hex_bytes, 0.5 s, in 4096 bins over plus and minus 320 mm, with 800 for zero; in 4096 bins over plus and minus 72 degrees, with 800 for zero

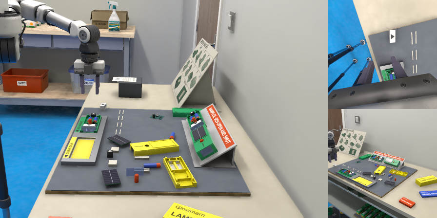R -273 417 1349, 0 100 0, 100 0 5, 45. Base. Camera 1346, 2 33 94, 100 -5 0

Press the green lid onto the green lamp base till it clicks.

81196978A7FD80093F975800800800
